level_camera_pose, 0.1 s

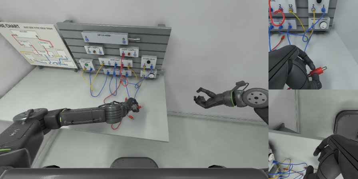R 303 413 300, -74 15 66, 2 98 -20, 15, tips 14 20 91, 14 58 92, 5 37 62, -9 34 55, -18 33 50. L 23 520 281, 64 77 1, 14 -10 -98, 3, tips 15 -27 91, 16 -48 92, 6 -38 53, -9 -36 47, -18 -35 43. Base. Head 0 52. Camera 613, 0 78 62, 100 0 0
R576603325426515566502598480015t500500500i500500500m500500500r500500500l500500500 L506630320564577501514490402003t500500500i500500500m500500500r500500500l500500500 B500500500 E500500

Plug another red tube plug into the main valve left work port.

Ri501500500m500499499 L515636312564576491498489401000t502485491i503514491 E500499
